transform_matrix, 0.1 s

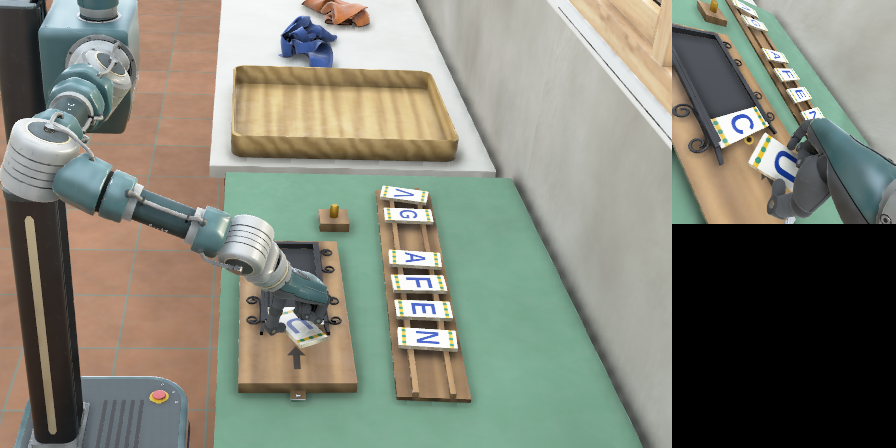R 412 -510 71, 1 -2 -100, 88 48 0, 28, tips 16 18 107, 16 77 108, 6 45 63, -10 43 57, -22 41 51. Base. Camera 312 -1788 1029, 10 86 -51, 99 -8 6
matrix: -0.480 0.877 0.007 0.412 0.877 0.480 -0.016 -0.510 -0.017 -0.002 -1.000 0.071; gripper: 0.028; thumb: 0.016 0.018 0.107; index: 0.016 0.077 0.108; middle: 0.006 0.045 0.063; ring: -0.010 0.043 0.057; little: -0.022 0.041 0.051
base: 0.000 0.000 0.000

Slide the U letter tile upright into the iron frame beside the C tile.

matrix: -0.684 0.729 0.013 0.412 0.729 0.684 -0.021 -0.503 -0.024 -0.005 -1.000 0.077; gripper: 0.013; thumb: 0.016 0.025 0.105; index: 0.017 0.068 0.105; ring: -0.011 0.043 0.058; little: -0.022 0.041 0.052
